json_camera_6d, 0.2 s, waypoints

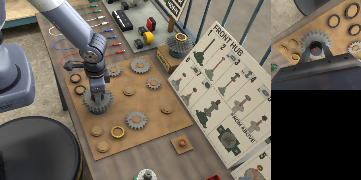R -136 19 954, -7 63 77, -22 -77 61, 43. Base. Camera 828, 7 -63 -77
{"arm": {"position": [-0.136, 0.019, 0.954], "rotation": [-0.974, 0.128, -0.187, -0.217, -0.766, 0.606], "gripper": 0.043}, "base": [0.000, 0.000, 0.000]}

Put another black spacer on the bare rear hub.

{"arm": {"position": [-0.135, 0.019, 0.954], "rotation": [-0.974, 0.128, -0.187, -0.217, -0.765, 0.606], "gripper": 0.057}, "base": [0.000, 0.000, 0.000]}
